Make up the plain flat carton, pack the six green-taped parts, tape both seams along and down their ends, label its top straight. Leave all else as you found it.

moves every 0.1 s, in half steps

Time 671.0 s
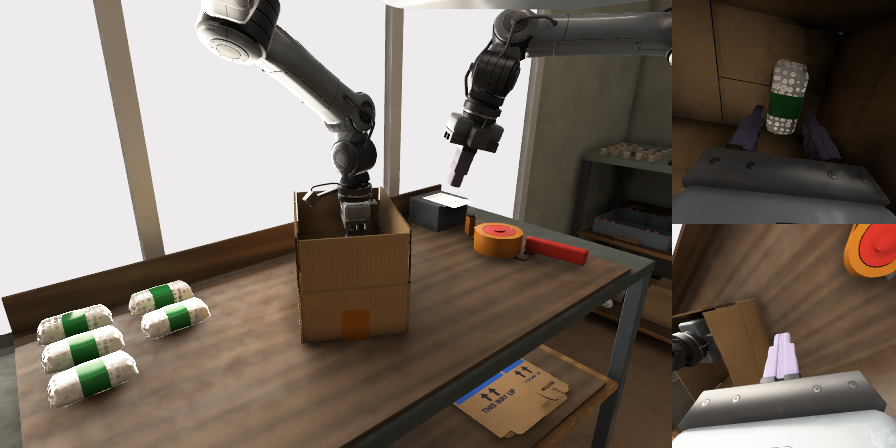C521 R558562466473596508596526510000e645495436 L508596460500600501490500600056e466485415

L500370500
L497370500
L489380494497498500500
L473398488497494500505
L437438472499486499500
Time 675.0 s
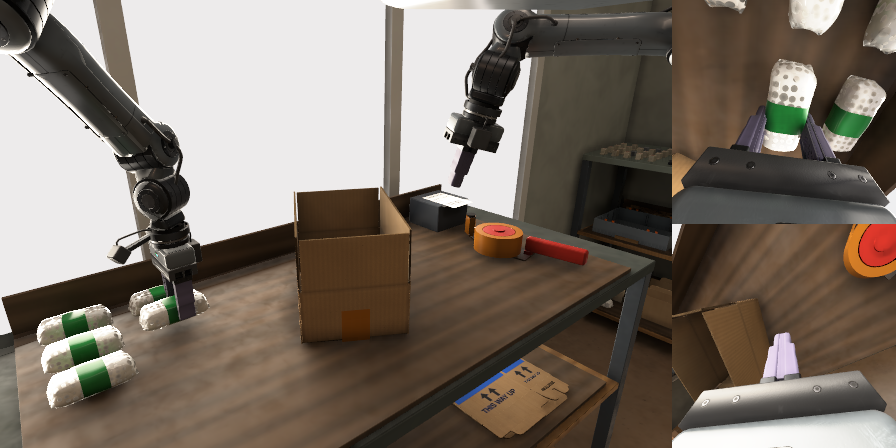C521 R558562465473596508596526510000e645495436 L428604424500600500439500579047e413482375

L524412501500504500500
L550404501500510500500
L571402499499514499500
L582402502499516499500e495456514
L582404502499516501500
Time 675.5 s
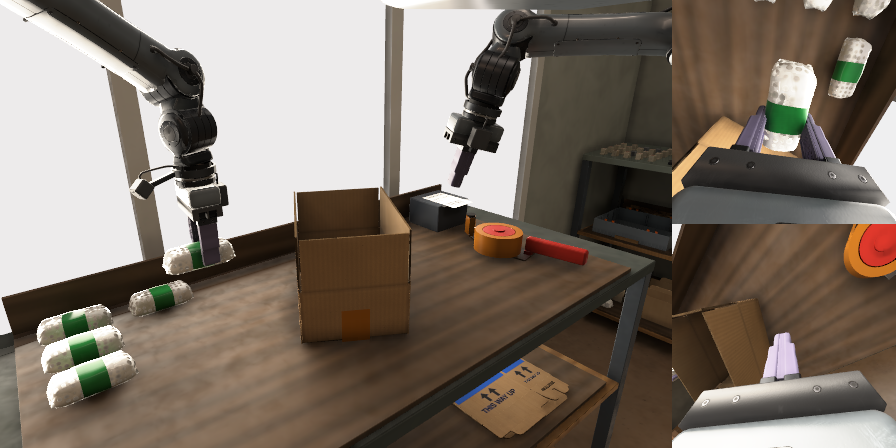C521 R558562465473596508596526510000e645495436 L445577424500600501448500585047e408469373

L585410502499516501500
L591420502499518499500
L599434502499520499500
L606452503500520500500e539484569
L617470503500522500500e556474588
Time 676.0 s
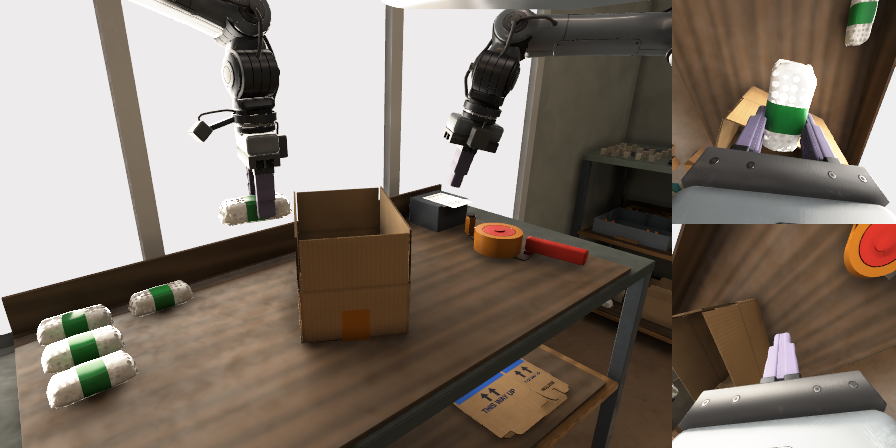C521 R558562465473596508596526510000e645495436 L472559425500600501464499593047e414463385

L622484501499524499500e570476594
L624492501499524499500e584480594
L624500501500524500500e596492588
L617508503500522500500e598510574
L605522502500520500500
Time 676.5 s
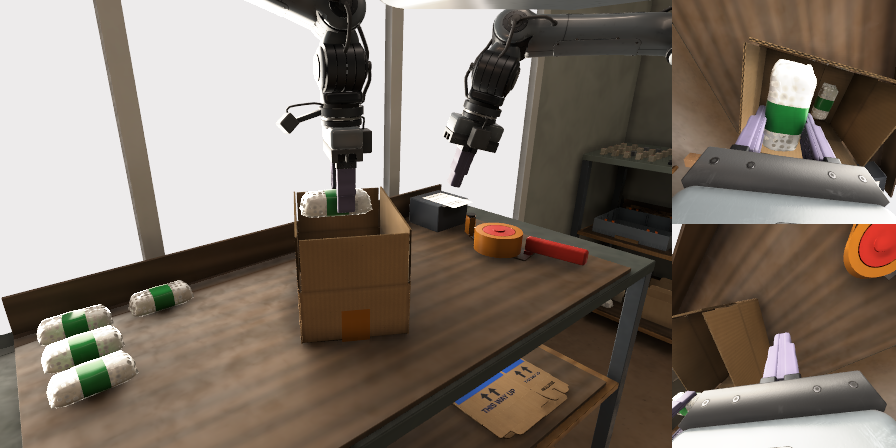C521 R558562466474596508596526510000e645495436 L505559425500600500486500599047e437460410

L566558501500514500500
L528592500
L506612500
L500618500
L499618499501500499500
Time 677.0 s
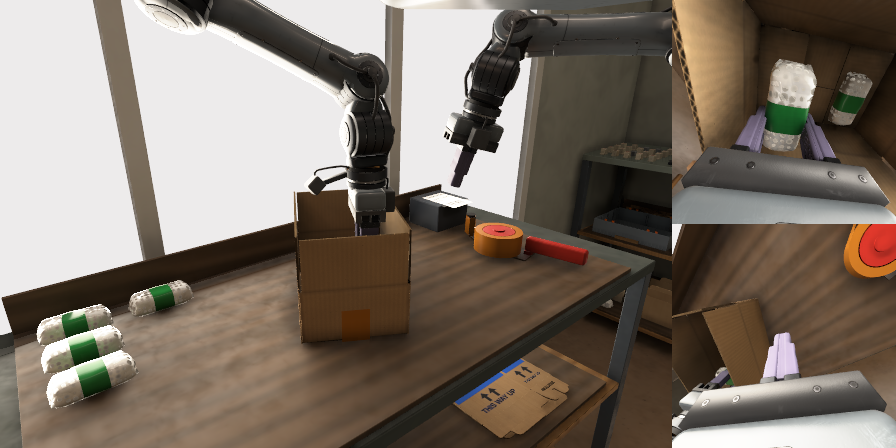C521 R558562466474596508596526510000e645495436 L512586425500600500490500600047e450477412

L497612500
L496596501
L497576500
L499550501
L497530500500500500510
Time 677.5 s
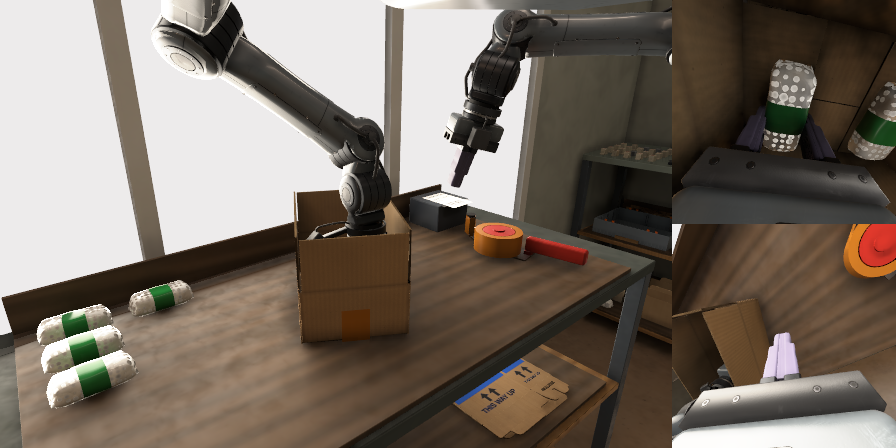C521 R558562465474596508596526510000e645495436 L511608425500600500490500600047e455491408

L499512501500500500509
L500502500
hold
hold
hold
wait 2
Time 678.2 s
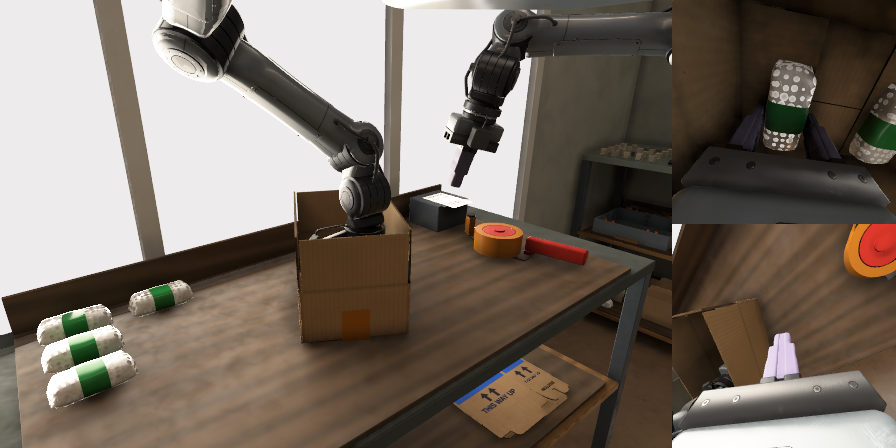C521 R558562465473596508596526510000e645495436 L511609425500600500490500600056e456492408

L500472500
L500442500e480464512
L499410501e473446516
L500386500e468434516
L500374500e470430516
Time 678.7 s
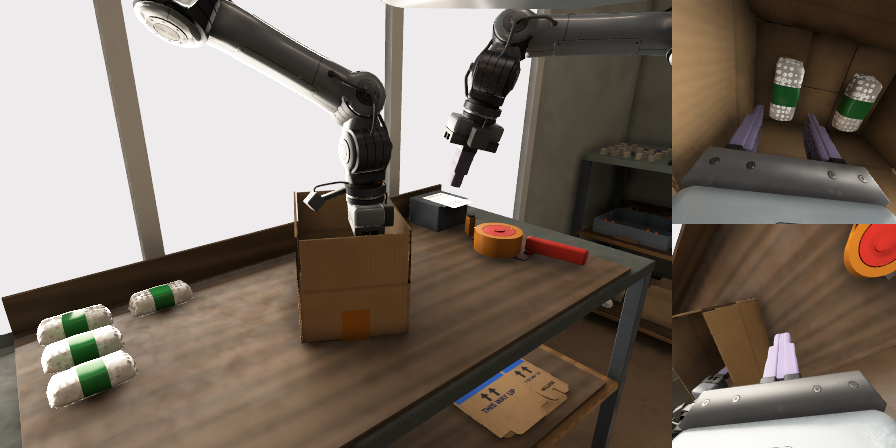C521 R558562465473596508596526510000e645495436 L511586425500600500490500600056e450481411

L497376500e473428513
L492382500
L479394504499496501505e472424503
L442432511499490501500e449438484
L405470517500486500510e427460460
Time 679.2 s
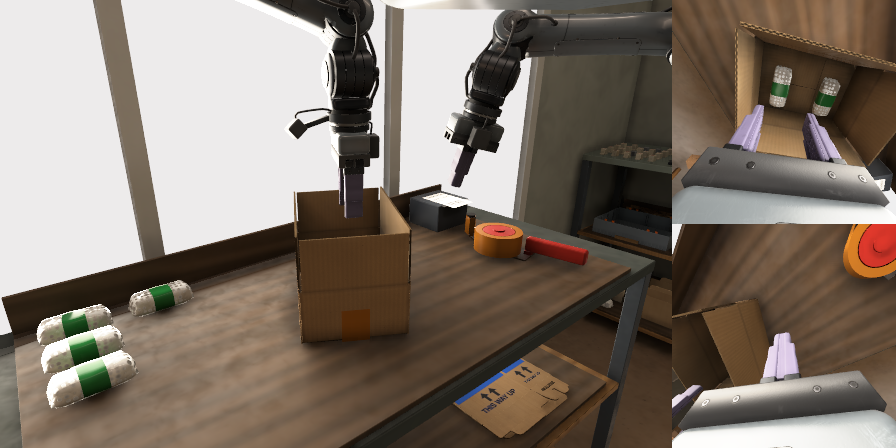C521 R558562466473596508596526510000e645495436 L502560427500600500485500599056e440462411

L384494518499482499500
L379502521499480499514
L379512521500480500500
L380522520500482500500
L383532520499482501500e456502448
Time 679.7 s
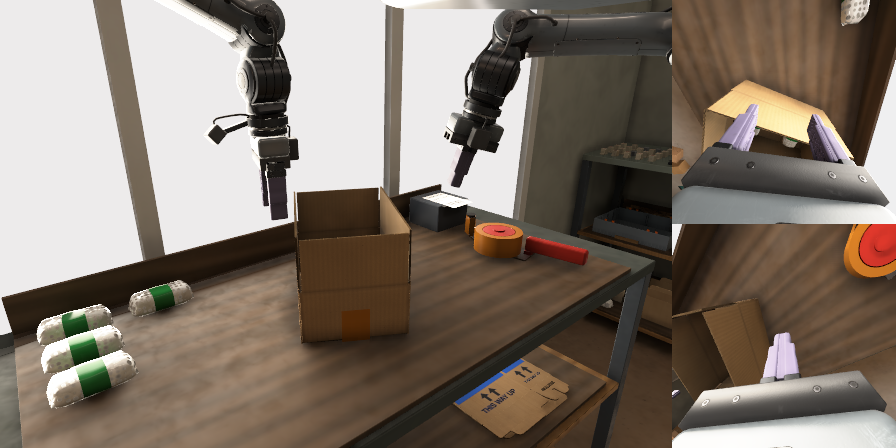C521 R558562465473596508596526510000e645495436 L469563432501600500468500595070e419459394

L386540520499480501500e467506457
L387548521501482501500e476510465
L387554518501482501500
L390556518500482500500
L391556520500482500500
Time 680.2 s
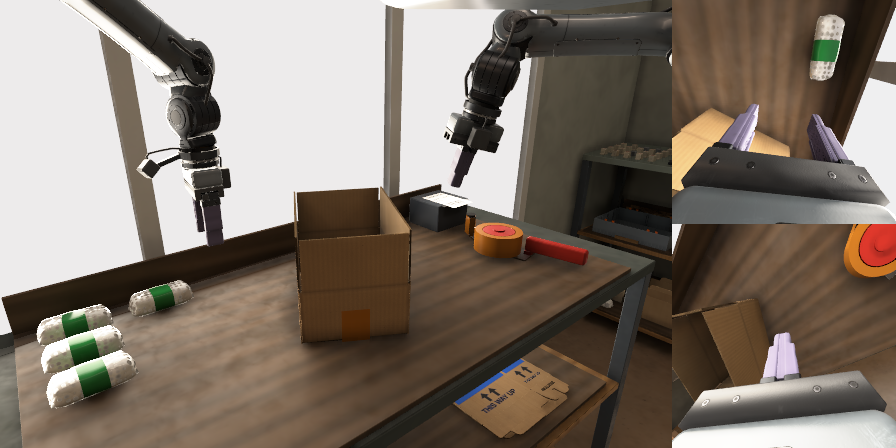C521 R558562465473596508596526510000e645495436 L438578438501600499451501587070e413463385

L388558520501482501500
L393556518501484501500
L415544515500486500500
L441530512500490500500
L470514507501496501500
